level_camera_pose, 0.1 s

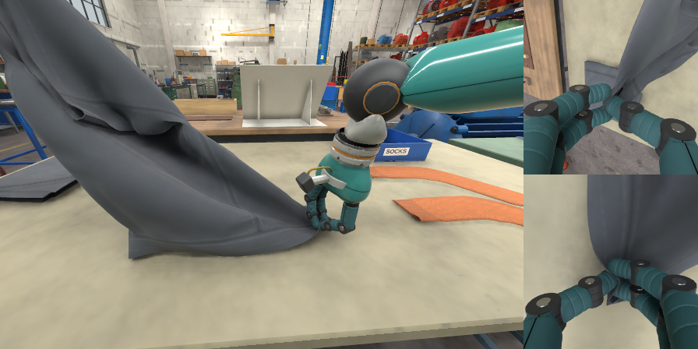R 118 246 275, -7 99 14, -43 -16 89, 0, tips 0 -2 141, 12 6 144, -12 6 144. L -339 -172 301, -4 86 50, 6 51 -86, 0, tips 0 3 142, 12 -8 145, -12 -5 144. Base. Head -4 27. Camera 269, 0 45 89, 100 0 0
R530562319493599514457484589000t500500500i500500500m500500500 L415457325496586550506551414000t500500500i500500500m500500500 B500500500 E500500

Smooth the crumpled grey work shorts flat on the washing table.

Rt500518489i500483491m500482491 L415457331495584553505554416000t500479486i500520490m500516491
